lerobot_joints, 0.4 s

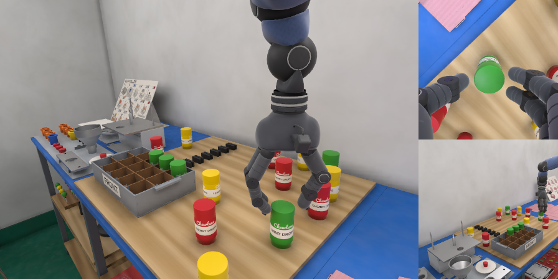R joints 120 48 -128 112 -70 13 4, 712 -339 113, 0 0 -100, -82 57 0, 53, tips 0 -39 176, 15 37 178, -15 37 178. Torso joints 623. Base. Camera 373 -635 388, 49 81 -32, 85 -53 -5
{"j1.pos": 120.4, "j2.pos": 47.7, "j3.pos": -127.9, "j4.pos": 111.5, "j5.pos": -69.6, "j6.pos": 13.2, "j7.pos": 4.1, "grip.pos": 35, "thumb_x.pos": 0.0, "thumb_y.pos": -38.5, "thumb_z.pos": 176.5, "index_x.pos": 15.2, "index_y.pos": 37.1, "index_z.pos": 178.2, "middle_x.pos": -15.2, "middle_y.pos": 37.5, "middle_z.pos": 178.0, "t1.pos": 622.7, "forward.pos": 0.0, "left.pos": 0.0, "turn_left.pos": 0.0}

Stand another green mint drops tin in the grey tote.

{"j1.pos": 119.6, "j2.pos": 47.8, "j3.pos": -128.0, "j4.pos": 111.5, "j5.pos": -69.1, "j6.pos": 12.4, "j7.pos": 4.1, "grip.pos": 29, "thumb_x.pos": 0.0, "thumb_y.pos": -33.6, "thumb_z.pos": 176.5, "index_x.pos": 15.2, "index_y.pos": 32.1, "index_z.pos": 178.2, "middle_x.pos": -15.2, "middle_y.pos": 32.5, "middle_z.pos": 178.0, "t1.pos": 622.7, "forward.pos": 0.0, "left.pos": 0.0, "turn_left.pos": 0.0}
